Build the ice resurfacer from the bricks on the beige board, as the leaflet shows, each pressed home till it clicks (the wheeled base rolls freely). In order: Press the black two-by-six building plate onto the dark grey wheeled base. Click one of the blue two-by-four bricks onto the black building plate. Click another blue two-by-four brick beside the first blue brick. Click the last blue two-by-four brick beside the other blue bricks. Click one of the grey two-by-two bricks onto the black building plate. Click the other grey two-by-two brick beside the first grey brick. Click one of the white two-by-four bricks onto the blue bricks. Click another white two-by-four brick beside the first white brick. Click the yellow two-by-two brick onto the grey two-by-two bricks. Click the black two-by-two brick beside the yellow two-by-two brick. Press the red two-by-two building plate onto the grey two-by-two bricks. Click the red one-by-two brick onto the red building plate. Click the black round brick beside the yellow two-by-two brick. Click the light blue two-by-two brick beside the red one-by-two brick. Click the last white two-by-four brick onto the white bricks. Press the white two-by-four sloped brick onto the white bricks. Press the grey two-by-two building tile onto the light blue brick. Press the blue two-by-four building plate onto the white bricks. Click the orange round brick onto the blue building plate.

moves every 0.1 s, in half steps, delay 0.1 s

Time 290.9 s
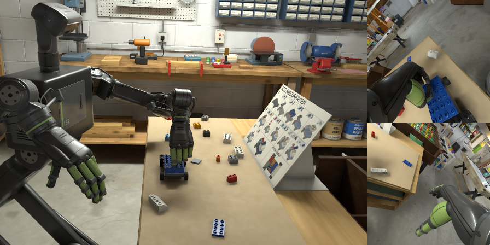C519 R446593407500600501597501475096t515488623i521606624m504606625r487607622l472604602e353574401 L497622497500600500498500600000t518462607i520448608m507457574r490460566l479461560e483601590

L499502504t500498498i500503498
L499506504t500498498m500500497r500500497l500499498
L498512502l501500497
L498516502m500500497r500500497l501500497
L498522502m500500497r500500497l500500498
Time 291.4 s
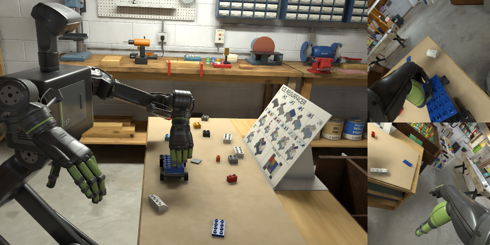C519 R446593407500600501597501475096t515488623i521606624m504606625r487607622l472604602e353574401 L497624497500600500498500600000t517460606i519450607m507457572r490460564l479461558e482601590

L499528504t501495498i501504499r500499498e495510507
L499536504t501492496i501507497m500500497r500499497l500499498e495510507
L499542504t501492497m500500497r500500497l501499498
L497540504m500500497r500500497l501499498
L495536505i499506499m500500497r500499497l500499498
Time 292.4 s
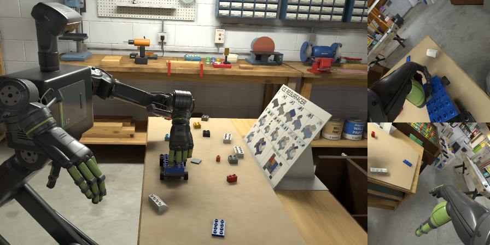C519 R446594407499600501597501475096t515488623i521606624m504606625r487607622l472604602e353574401 L497624497500600500498500600000t517460606i522451607m507456564r490458557l479459552e483601590

Lr500499499
hold
hold
L500486502
L503472504500498500500t501499500i498499499m500501503r500501502l500501501
L514468512500488500500t500509501i497489501m500502507r500502507l501502505
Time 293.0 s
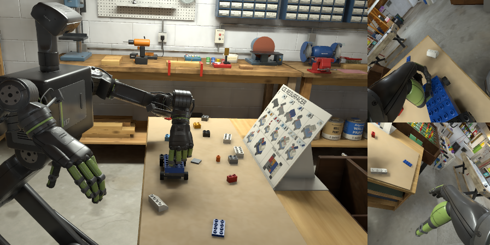C519 R446593407500600501597501475096t515488623i521606624m504606625r487607622l472604602e353574401 L497623497500600500498500600000t517460606i522451607m507455563r490457556l478458551e483600590

L525472523500476500500t500513500i497482501m499500508r500502506l501503506
L543480535498462500500t500513501i498485501m499500506l501502506
L556486543498452500500i498491500m500500505r500500502
L561494546500446500500t500503500m500500503r500500502
L561498548500446500500i499500500r500500502l500500501
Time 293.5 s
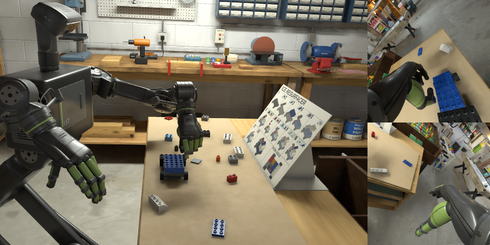C519 R446593407500600501597501475096t515488623i521606624m504606625r487607622l472604602e353574401 L506617503500600500472500596014t517473607i518433608m506457572r490460563l479461558e483597595

L561502546500446498500r500500502
L563504548500446498500r500500502
L561506546500446500500
L561508548500444500500
L563510548502446498500
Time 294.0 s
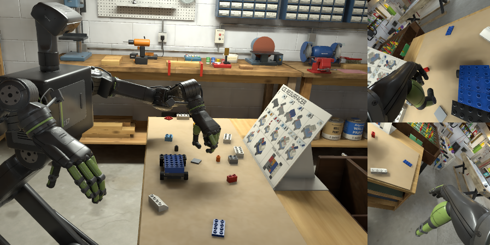C519 R446593407500600501597501475096t515488623i521606624m504606625r487607622l472604602e353574401 L523618516500600499429500570015t517474606i517433608m506456574r490460566l479461559e482596601

L563512548502446498500
L561512546500446500500
L561514546500446500500e505494489
L558518545500448498500e504496487
L554520541500452498500e504500483
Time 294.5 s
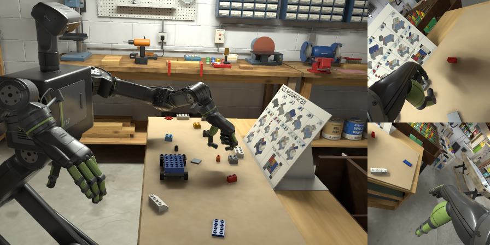C519 R446593407500600501597501475096t515488623i521606624m504606625r487607622l472604602e353574401 L540622528499600500404499527015t517474606i517433608m506456574r490460566l479461559e482596600

L543522535500462498500e504502483
L534520528502470498500
L521518519502480500500
L510516511500490500500
hold
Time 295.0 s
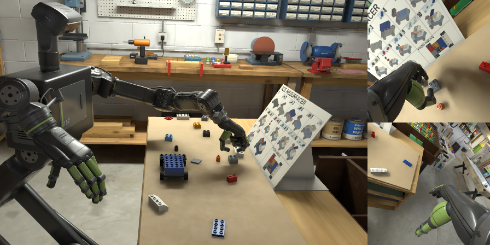C519 R446593407500600501597501475096t515488623i521606624m504606625r487607622l472604602e353574401 L551628536500600500400500494015t517474606i517433608m506456574r490460566l479461559e483596596

L500502502
hold
hold
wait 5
L496504499500502500500
L494508497500504500500
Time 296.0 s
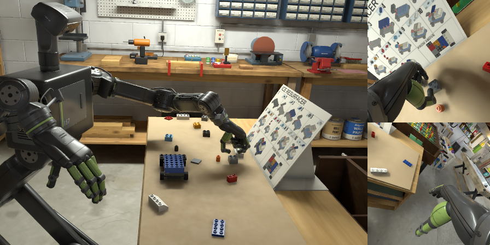C519 R446593407500600501597501475096t515488623i521606624m504606625r487607622l472604602e353574401 L552629536500600500400500493015t517474606i517433608m506456574r490460566l479461559e483597596

L494512499500504500500
L496512501
L498510502
L498506502
hold
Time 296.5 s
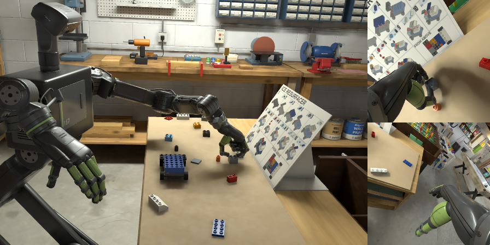C519 R446593407500600501597501475096t515488623i521606624m504606625r487607622l472604602e353574401 L551632535500600500400500495015t517474606i517433608m506456574r490460566l479461559e482599596

hold
hold
L500498502t500495500i500505500
hold
Li500505500
Lt500498500i501506500
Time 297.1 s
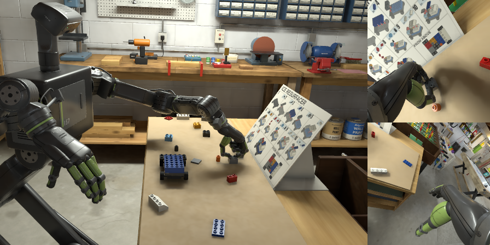C519 R446593407500600501597501475096t515488623i521606624m504606625r487607622l472604602e353574401 L551633535500600500400500495009t517470606i518436608m506456574r490460566l479461559e482599596

hold
Lt500501499i500502498
Lt501497497i501504496m500500498r500500498l500499498
Lt501496497m500500497r500500497l501500497
Lt500498499i500502499m500500497l501499497
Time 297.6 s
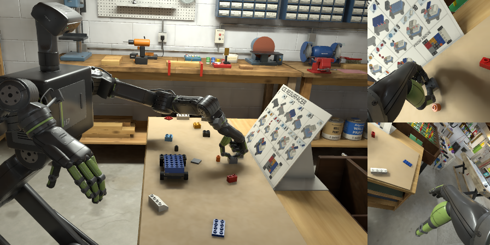C519 R446593407500600501597501475096t515488623i521606624m504606625r487607622l472604602e353574401 L551633535500600500400500495008t518470606i518438608m506456573r490460565l478461558e482599596

Lm500500497r500500497l501499497
Lm500500497r500500497
Li501504498m500500497l500500498
Lm500500497r500499497l500499498
L498490502
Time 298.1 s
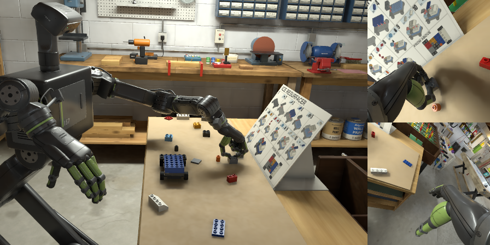C519 R446593407500600501597501475096t515488623i521606624m504606625r487607622l472604602e353574401 L551633535500600500400500495008t518470606i518438608m506456568r490460560l479460554e482599596

L498476502m500499498l500499499
L496462501
L494450501
L477446497
L448452489
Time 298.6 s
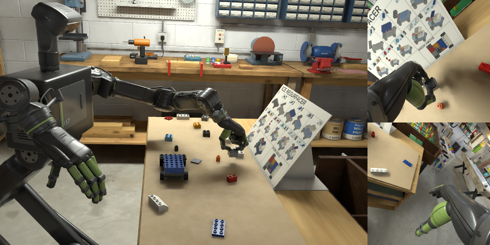C519 R446593407500600501597501475096t515488623i521606624m504606625r487607622l472604602e353574401 L550625535500600500400500495008t518470606i518438608m506455566r490459559l479459553e483596596

L419460481e500492512
L396466478r500499499
L386472475t499498498m500500499l500500499
L383478473t500497498i501505498m500500498r500499498e502496498
L385484473t500496498i501506498m500500498l500499499e508472497
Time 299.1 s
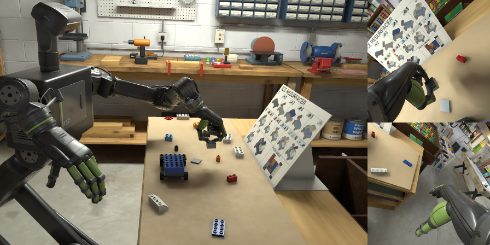C519 R446593407500600501597501475096t515488623i521606624m504606625r487607622l472604602e353574401 L526615529501600500400501495008t518470606i518438608m506455565r490458558l478459552e483595598

L392490476500502502500t500495498i501507497m500500498e510454501
L404500479t500495497i501508496e510454497
L423506484r499499499l500500499e509456491
L444512489t500493496i502510496e507466491
L469514496e503480496
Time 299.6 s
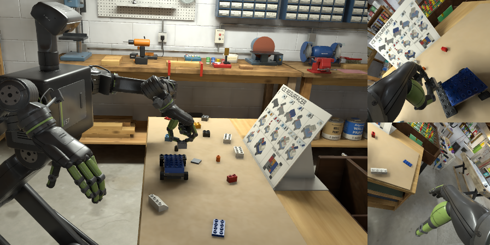C519 R446593407500600501597501475096t515488623i521606624m504606625r487607622l472604602e353574401 L501615523501600500400501496008t518469606i518438608m506455563r490457556l478458551e485585597

L486512498t500494497i502509496e502492498
Lt499497498i501506497
Lm500500501r500500501l501500501
L500498502r500501501
Lm500500502
Lr500501501l500501501
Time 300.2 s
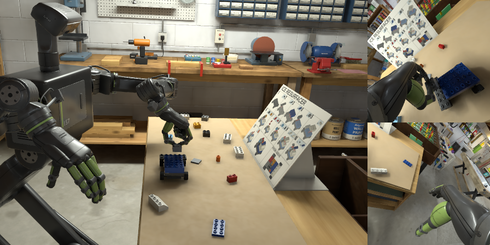C519 R446593407500600501597501475096t515488623i521606624m504606625r487607622l472604602e353574401 L498617522500600500400500496008t518469606i518438609m506455564r490458557l478458551e486582597

hold
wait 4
L501500504498502498500e499494506
L503502506497504496500e498490516
L503506506499504496500e499486510
L501508504e501486504
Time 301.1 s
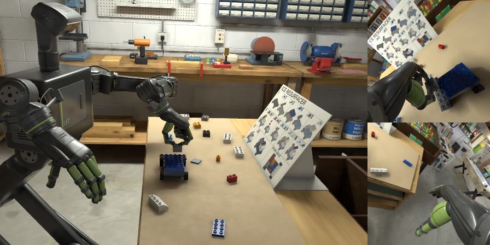C519 R446593407500600501597501475096t515488623i521606624m504606625r487607622l472604602e353574401 L499617523501600499400501497008t518469606i518438609m506455565r490458558l478459552e485581598

Re500498500 L498512502e500490502
L498512502e498494502
Re496494501 L500514500e500492500
L500514500e501488496
Re504508499 L498510500
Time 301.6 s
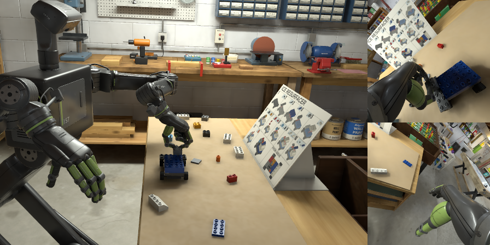C519 R446593407500600501597501475096t515488623i521606624m504606625r487607622l472604602e353573401 L499621523502600499400502498008t518469606i518438609m506455565r490458558l478459552e485579599

L498502500
L500502500
hold
Lt499497499
Lt499496498i501507496m500500499
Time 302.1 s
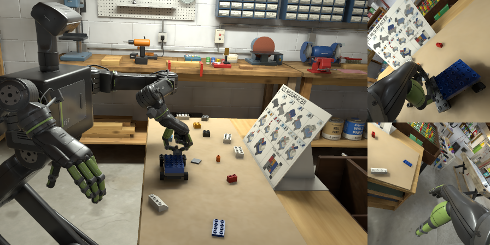C519 R446593407500600501597501476096t515488623i521606624m504606625r487607622l472604602e353574401 L499622522502600500400502498008t518469606i518438609m506455565r490458558l478459552e485578599

Li501508496r500499499l501499499
Lt499495498i502509496m500500498
Lt499494497i502509495
Lt499493497i502510495r500499499
hold
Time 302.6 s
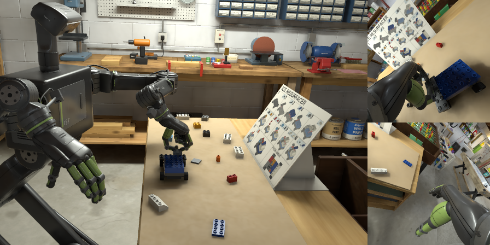C519 R446593407500600501597501475096t515488623i521606624m504606625r487607622l472604602e353574401 L499622522502600500400502498008t518469606i518438609m506455563r490457557l478458551e485578599

hold
L499510504
L499518504
L501524504
L500524502
